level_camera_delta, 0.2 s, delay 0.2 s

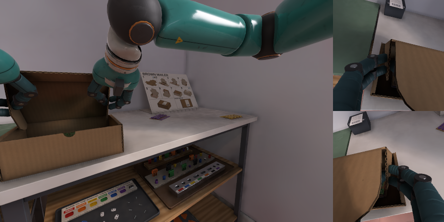R -151 42 369, -47 58 67, 87 16 47, 0, tips 0 -9 145, 12 6 146, -12 5 146. L -308 38 276, -40 57 72, 80 -17 58, 0, tips 0 6 144, 12 -8 146, -12 -9 145. Base. Camera 954, 0 18 98, 100 0 0

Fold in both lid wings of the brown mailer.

R508510500513482491500t500519490i500485493m500484492 L496509493499518517501t500501500i500499500m500499500 B500500500
